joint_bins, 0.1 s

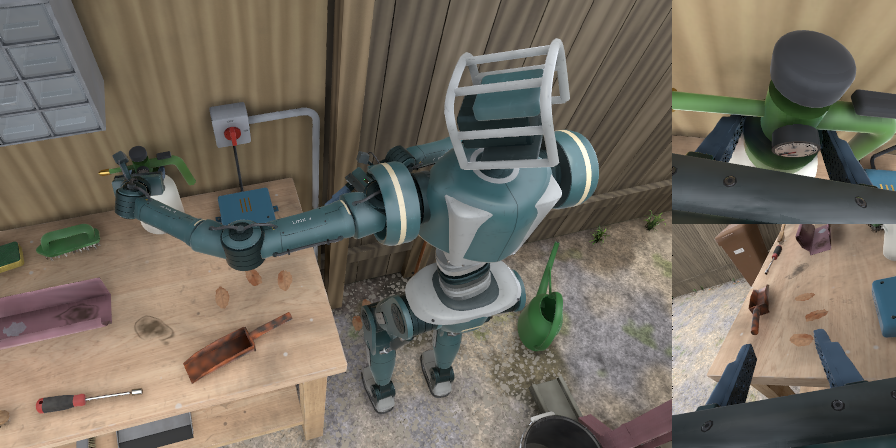R joints 57 -8 -85 107 -117 39 7, 166 295 184, -32 87 -37, 95 28 -16, 60. L joints 90 99 -98 54 -29 54 -74, 397 746 200, 85 -9 -51, -10 -99 0, 71. Torso joints 449. Camera -578 545 1260, 54 -18 -82, -27 -96 4

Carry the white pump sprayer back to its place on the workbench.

128 128 128 127 129 128 127 138 127 127 127 127 128 127 128 215 128
